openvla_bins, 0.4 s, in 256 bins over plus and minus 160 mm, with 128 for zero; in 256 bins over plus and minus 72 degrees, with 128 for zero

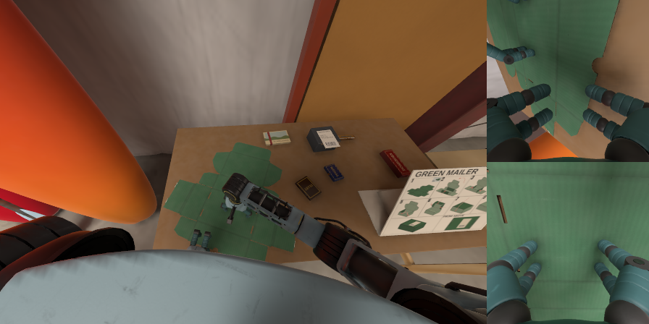R -23 197 689, 0 54 84, -96 -23 15, 80, tips 18 -48 131, 19 48 131, -19 47 131, -19 -48 131. L -143 293 604, 9 -15 98, -15 98 16, 38, tips 19 27 111, 19 -27 112, -19 -27 112, -19 28 112. Base. Head 10 57. Camera 701, 0 -55 -84

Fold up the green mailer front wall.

128 128 128 128 128 128 178 128 128 128 128 128 128 128 128 128 128 128 128 126 132 125 129 126 126 89 128 128 128 128 128 128 128 128 128 128 128 128 128 128 128 128 128
